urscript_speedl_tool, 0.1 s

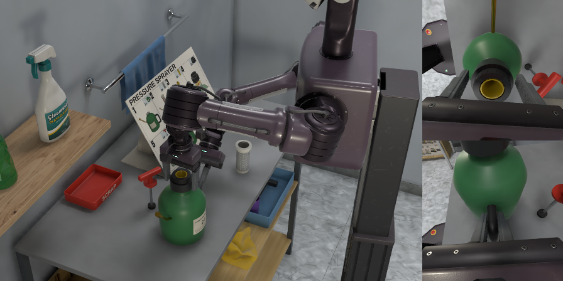R -38 1330 1558, -32 66 -68, -91 0 42, 16. L -78 1242 1474, 0 100 0, -88 0 48, 82. Base. Camera 2220, 0 60 80, 100 -1 0

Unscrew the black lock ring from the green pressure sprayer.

speedl(in_tool([0.000, 0.000, 0.000, 0.00, 0.00, 0.00]), a=5) # right
rq_move(255) # right
speedl(in_tool([0.000, 0.000, 0.000, -0.01, 0.00, 2.07]), a=5) # left
rq_move(65) # left
set_base([0.000, 0.000, 0.00])
